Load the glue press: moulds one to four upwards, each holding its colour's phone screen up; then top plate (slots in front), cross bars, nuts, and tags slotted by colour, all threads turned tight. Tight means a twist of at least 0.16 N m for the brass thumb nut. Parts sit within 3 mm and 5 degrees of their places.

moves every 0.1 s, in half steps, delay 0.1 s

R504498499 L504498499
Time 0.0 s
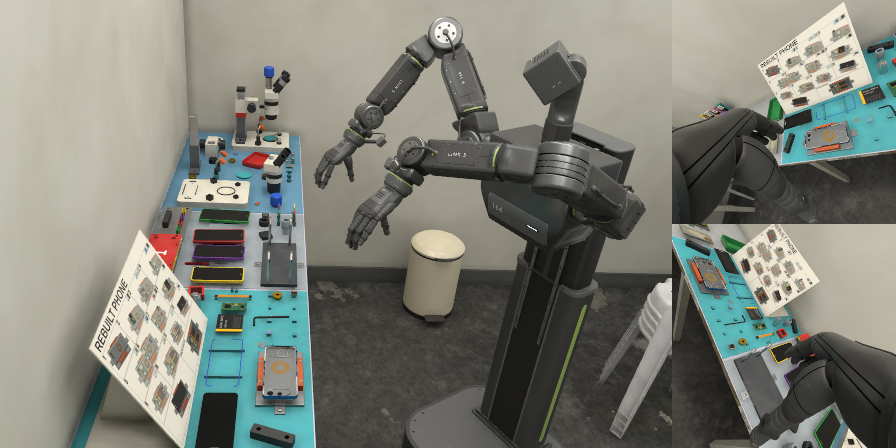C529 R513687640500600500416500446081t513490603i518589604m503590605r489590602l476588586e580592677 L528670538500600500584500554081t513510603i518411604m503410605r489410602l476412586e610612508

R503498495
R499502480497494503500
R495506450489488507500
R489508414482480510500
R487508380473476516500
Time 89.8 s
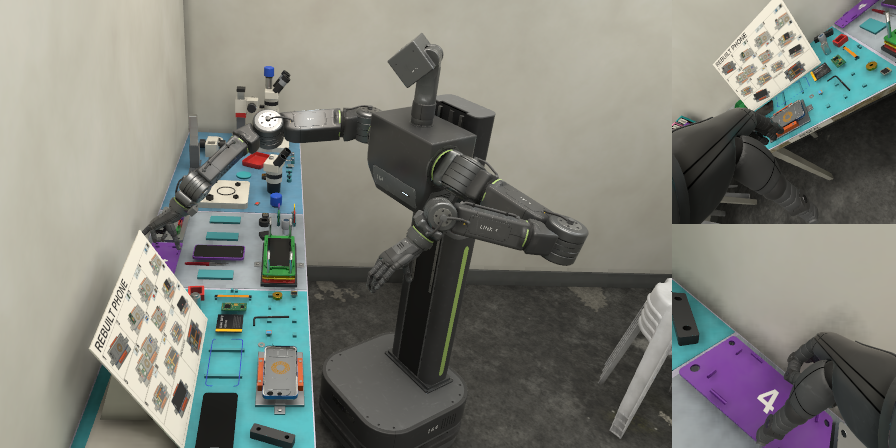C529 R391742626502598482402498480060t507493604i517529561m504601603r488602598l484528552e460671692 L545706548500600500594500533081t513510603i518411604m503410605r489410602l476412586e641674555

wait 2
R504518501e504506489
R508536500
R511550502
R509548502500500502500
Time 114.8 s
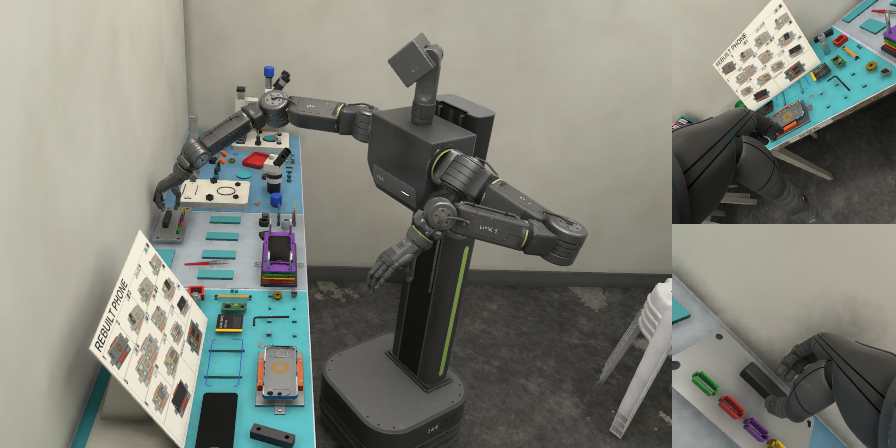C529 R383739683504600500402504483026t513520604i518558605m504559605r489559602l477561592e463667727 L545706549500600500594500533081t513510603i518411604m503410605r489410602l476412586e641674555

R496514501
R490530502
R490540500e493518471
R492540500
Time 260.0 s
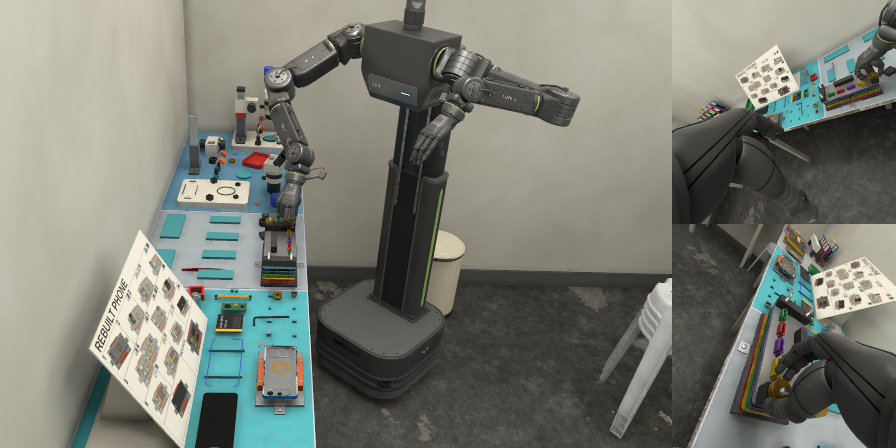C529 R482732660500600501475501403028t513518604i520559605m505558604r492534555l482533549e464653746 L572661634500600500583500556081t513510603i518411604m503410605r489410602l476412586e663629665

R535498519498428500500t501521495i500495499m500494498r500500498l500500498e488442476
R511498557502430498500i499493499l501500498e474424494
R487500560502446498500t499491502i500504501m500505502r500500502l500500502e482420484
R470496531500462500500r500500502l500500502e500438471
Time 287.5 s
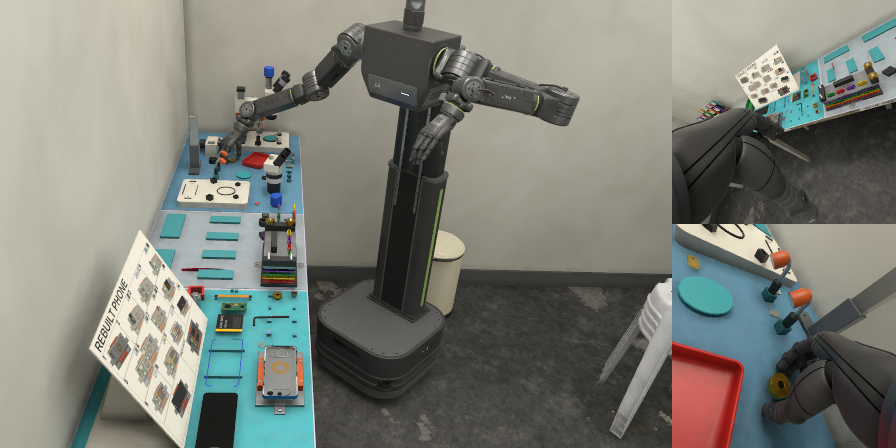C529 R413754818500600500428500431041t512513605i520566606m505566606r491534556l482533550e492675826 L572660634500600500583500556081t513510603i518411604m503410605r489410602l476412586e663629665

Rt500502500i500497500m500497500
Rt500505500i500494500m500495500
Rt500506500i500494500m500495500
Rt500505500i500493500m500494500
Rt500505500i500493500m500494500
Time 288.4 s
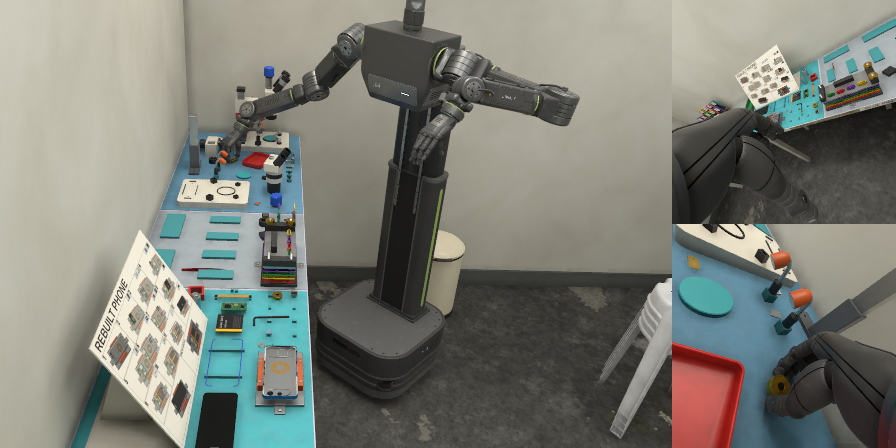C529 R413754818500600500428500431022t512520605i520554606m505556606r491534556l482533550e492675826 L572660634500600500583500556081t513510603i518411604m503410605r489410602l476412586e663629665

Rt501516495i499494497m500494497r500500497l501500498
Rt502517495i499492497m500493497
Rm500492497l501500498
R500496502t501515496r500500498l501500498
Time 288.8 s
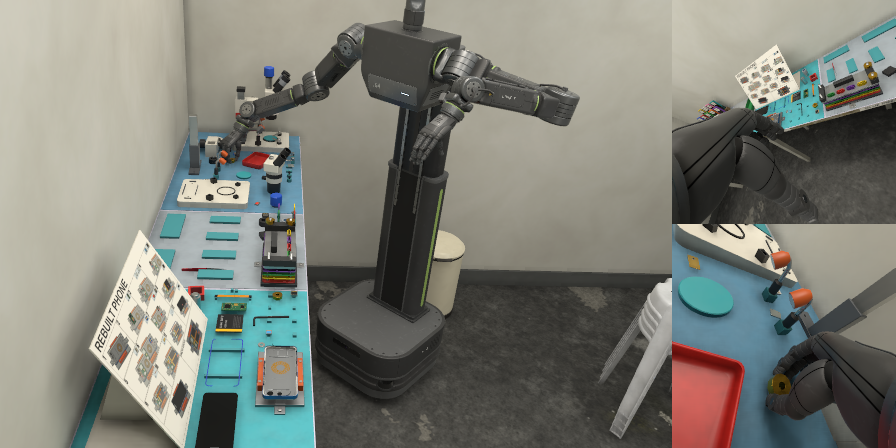C529 R413754818500600500428500431020t513522604i520554605m505556605r492534554l482533548e492675826 L572660634500600500583500556081t513510603i518411604m503410605r489410602l476412586e663629665

R500472502r500500498
R500442500m499492497r500500498l500500498
R503404495500498500500
R508376490r500500498l500500498
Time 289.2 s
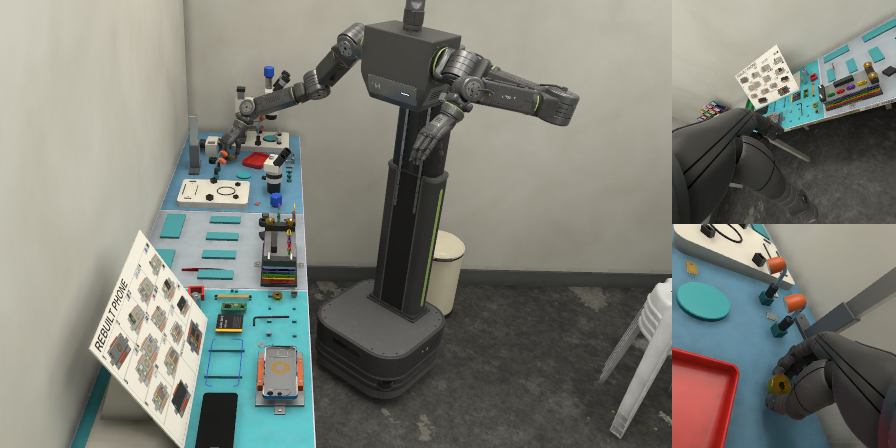C529 R413750818500600500428500431020t513522604i521553605m506556605r492534551l483533546e494674829 L571660634500600500583500556081t513510603i518411604m503410605r489410602l476412586e663629665

R515360476500494500500
R521360458500492500500
R531372436500488498500r500501498l500501499
R538386415498484498500e517462531
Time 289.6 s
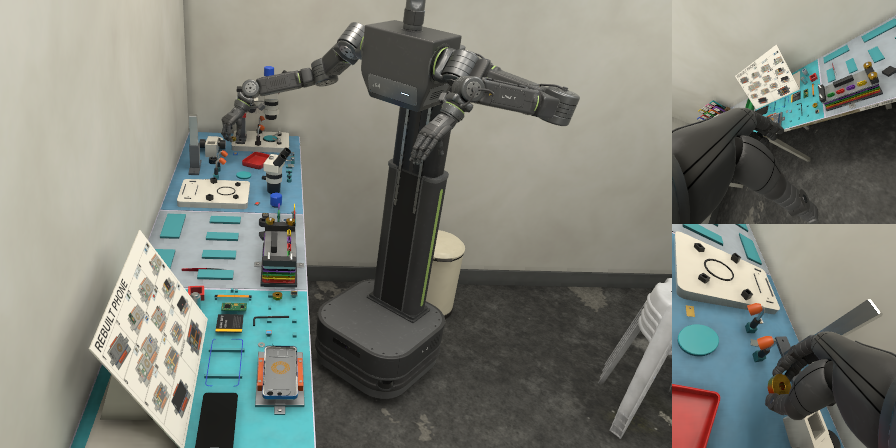C529 R415727815500600501430500429020t513522604i521553605m505555605r492533550l482533544e500664841 L572660635500600500583500556081t513510603i518411604m503410605r489410602l476412586e663629665

R548410397498480498500e510476518
R554430383498476500500e496466517
R560454374498474500500e480464513
R562472367498474498500e468474503
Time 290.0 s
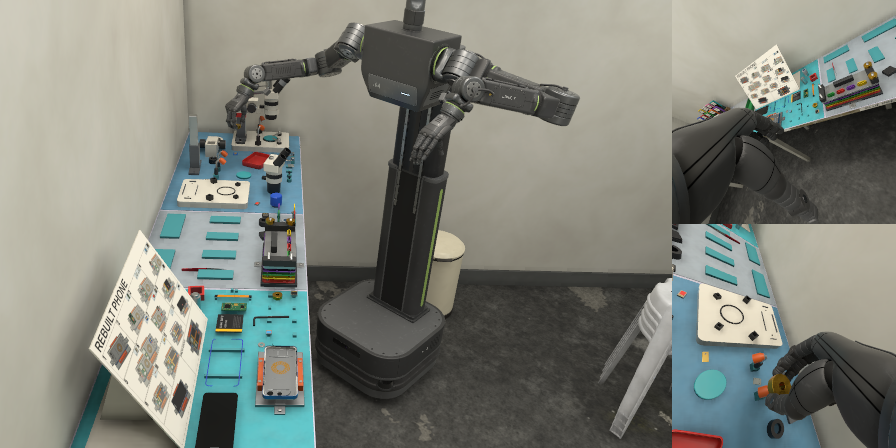C529 R422710798500600501438500422020t513522604i521553605m505555605r492534548l482534544e502657846 L572660634500600500583500556081t513510603i518411604m503410605r489410602l476412586e663629665

R564486365498474498500t500515496r500501499l500501499e461490490
R564494365498474498500e452498480
R560496367498474500500e418450484
R557498372498476500500e373384475
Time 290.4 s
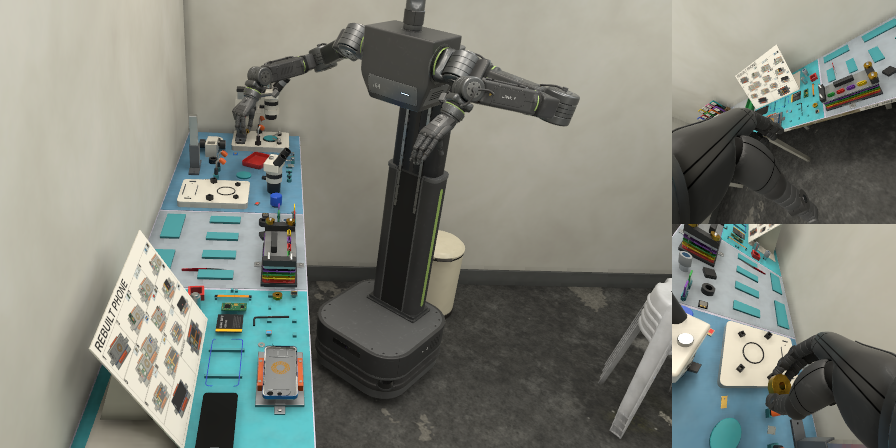C529 R433706774500600501451501413020t513522604i520553605m505556605r492535547l482535543e496654846 L572660634500600500583500556081t513510603i518411604m503410605r489410602l476412586e663629665

R559500372500474500500e344350447
R565502369498472498500
R564514367498472498500
R563530369498474498500e376430350 Le500500502
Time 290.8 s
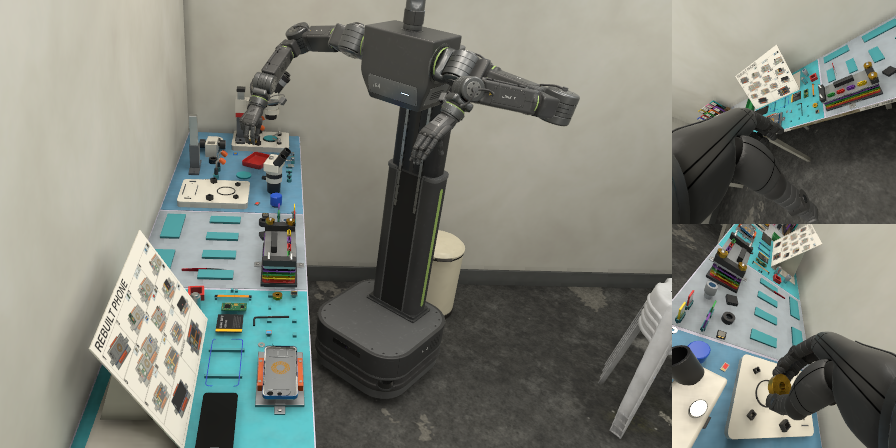C529 R443706751499600501465501406020t512522604i520553605m505556605r492535547l482535543e472632838 L572660634500600500583500556081t513510603i518411604m503410605r489410602l476412586e663629665

R556562387498478498500e405486353 Le498500500
R548594411498482498500e439538374
R533604445
R517592474498494498500
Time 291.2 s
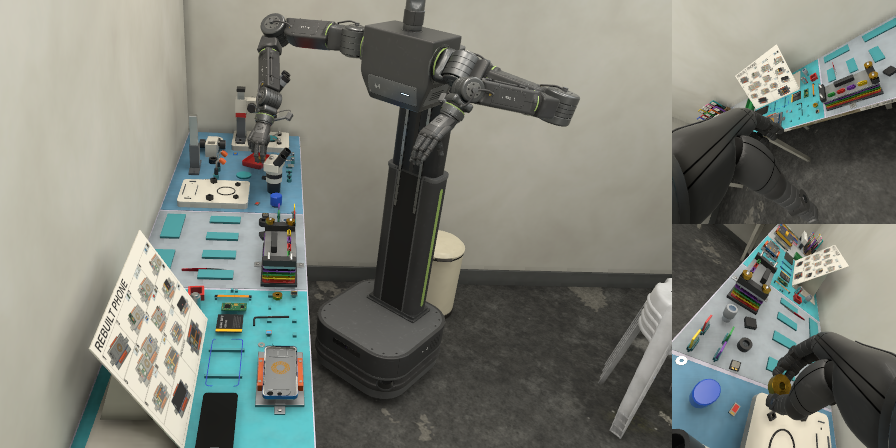C529 R452716731500600501478501402020t512522604i520553605m505556605r492535547l482535543e453626813 L572661634500600500583500556081t513510603i518411604m503410605r489410602l476412586e663629665

R506560492
R500530500
hold
hold
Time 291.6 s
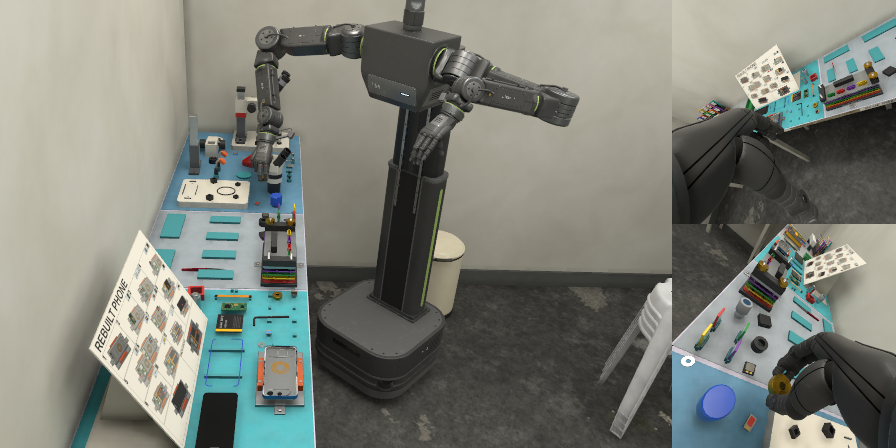C529 R454728727501600501481501402020t512522604i520553605m505556605r492535547l482535543e451634805 L572660634500600500583500556081t513510603i518411604m503410605r489410602l476412586e663630665

hold
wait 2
R498498502
hold
hold
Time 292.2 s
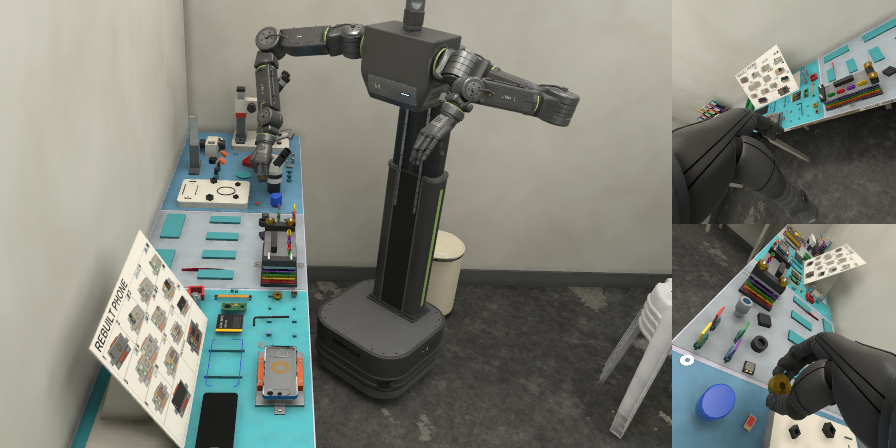C529 R454729727500600500481500402020t512522604i520553605m505556605r492535547l482535543e451634805 L572661634500600500583500556081t513510603i518411604m503410605r489410602l476412586e663629665

hold
hold
B501504498
B503511494
R502498500 B505519490
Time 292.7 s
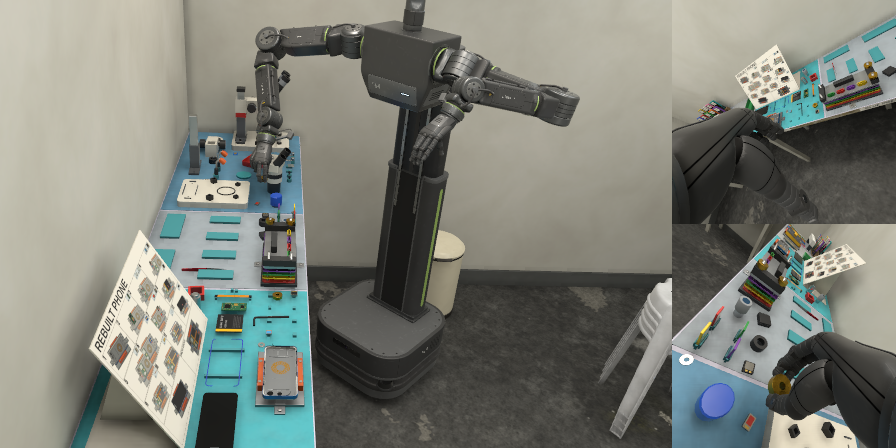C529 R454729727500600500480500402020t512522604i520553605m505556605r492535547l482535543e452634805 L571660634500600500583500556081t513510603i518411604m503410605r489410602l476412586e663629665

B507526487
B508532484
B510538481
B512544478
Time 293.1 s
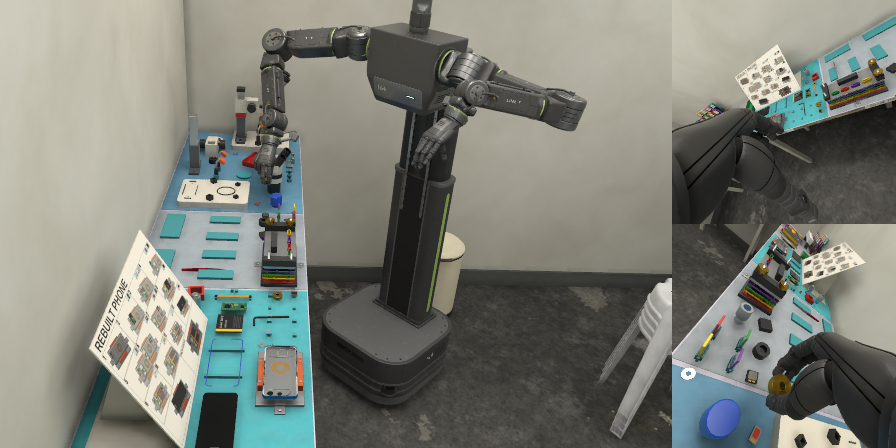C529 R458729724500600500478500403020t512522604i520553605m505556605r492535547l482535543e459634800 L572660627500600500585500553081t513510603i518411604m503410605r489410602l476412586e665630653

B514549475
B515554473
B516558471
B517562469
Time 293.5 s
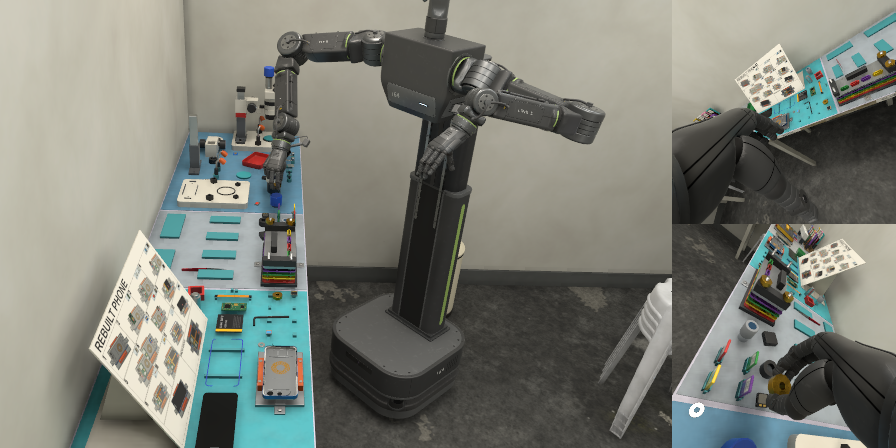C529 R466729715500600500471500404020t512522604i520553605m505556605r492535547l482535543e474634791 L574660611500600500588500547081t513510603i518411604m503410605r489410602l476412586e669629628

B518564467
B519566466
B519568465
B519569465
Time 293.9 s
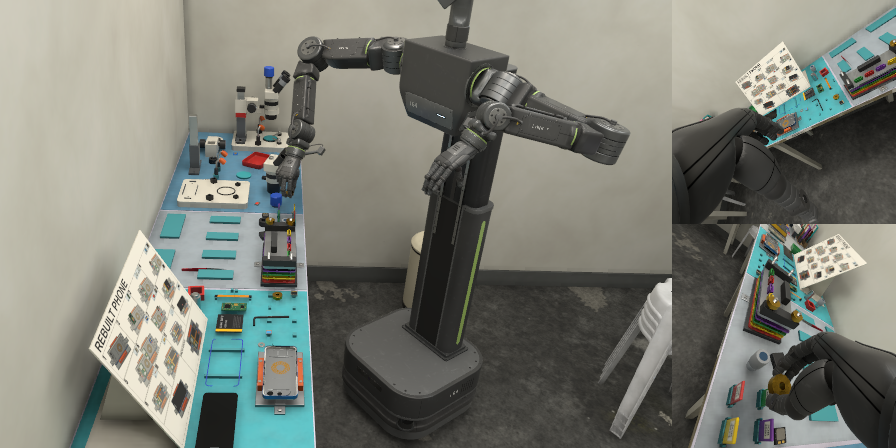C529 R479729700500600500461500408020t512522604i520553605m505556605r492535547l482535543e492634776 L575660585500600500593500538081t513510603i518411604m503410605r489410602l476412586e671629596

B519569465
B519568466
B519567466
B519565467
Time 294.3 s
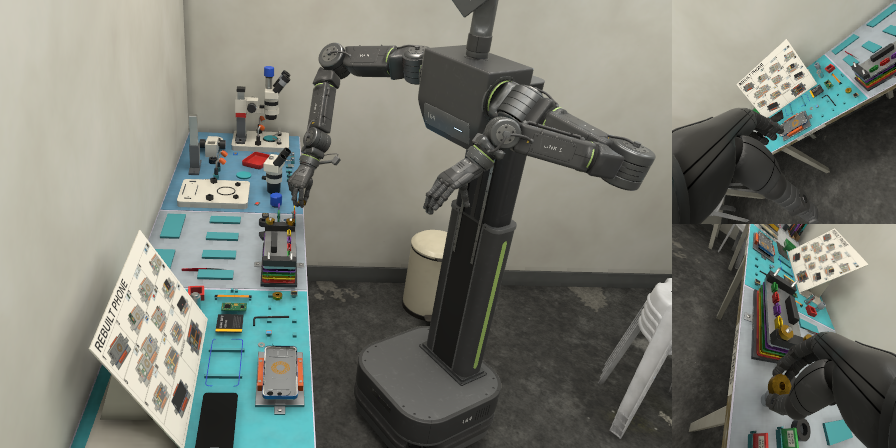C529 R489729684500600500452500412020t512522604i520553605m505556605r492535547l482535543e511634759 L573661560500600500596500528081t513510603i518411604m503410605r489410602l476412586e669629561

B518562469
B516558471
B514553473
Ri498493498m500491496r499501499 B513549475
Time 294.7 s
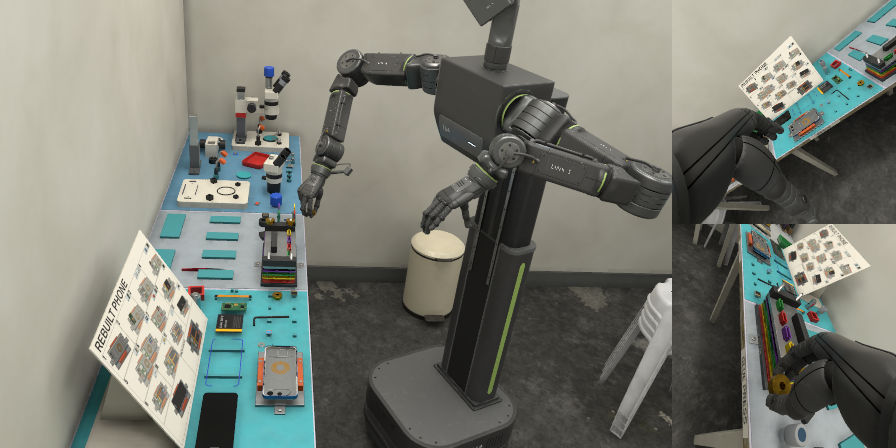C529 R497729669500600500444500417020t512522604i520553605m505556605r492535547l482535543e525634741 L569661537500600500598500519081t513510603i518411604m503410605r489410602l476412586e665629530

B512544477
B511538480
B509532484
B507526487
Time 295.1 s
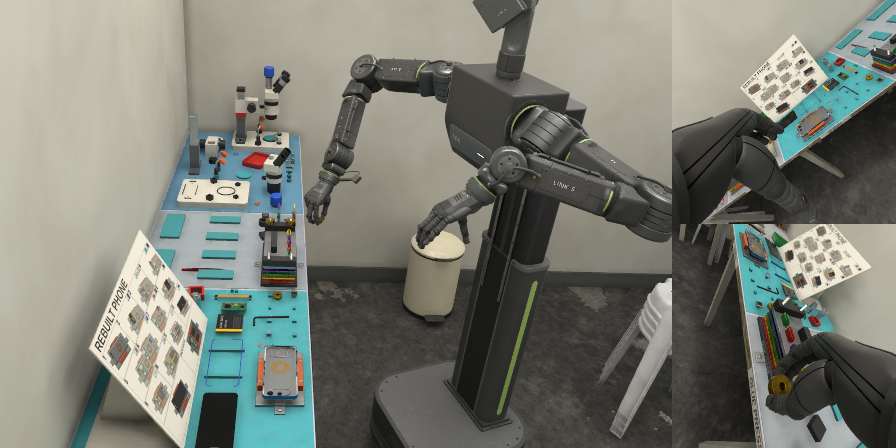C529 R502728658500600500438500422020t512522604i520553605m505555605r491536547l482535543e535634729 L565661521500600500599500512081t513510603i518411604m503410605r489410602l476412586e660629508

B504519491
B503511494
hold
hold
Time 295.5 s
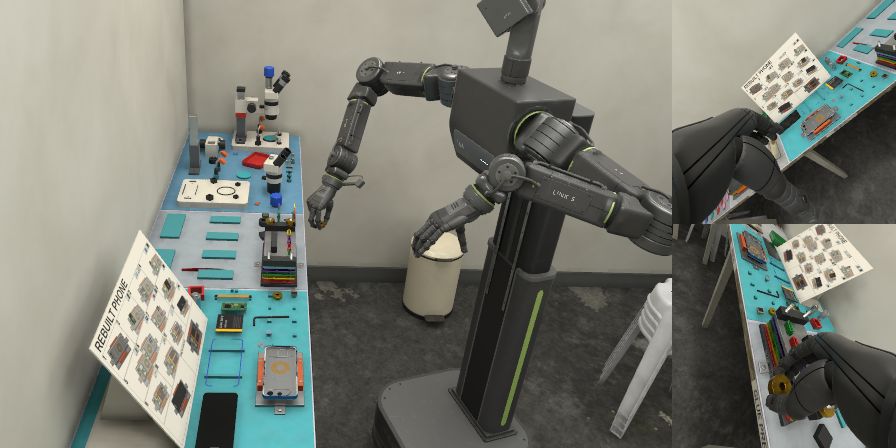C529 R504729653500600500436500423020t512522604i520553605m505555605r491536547l482535543e539634722 L563661514500600500600500509081t513510603i518411604m503410605r489410602l476412586e657630498

hold
hold
hold
hold
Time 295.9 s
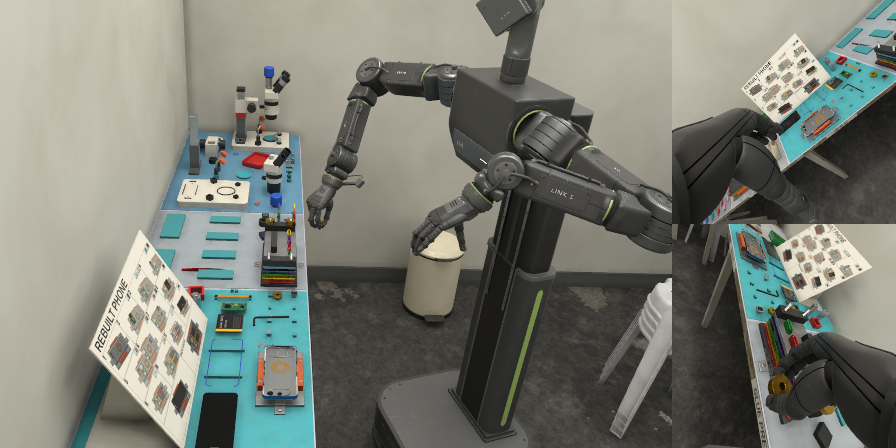C529 R504729654500600500436500423020t512522604i520553605m505555605r491536547l482535543e539634722 L562660515500600500600500509081t513510603i518411604m503410605r489410602l476412586e657630498

R502470498
R494446493
R467446464500494500500e478474483
R437466430500486500500e441484439
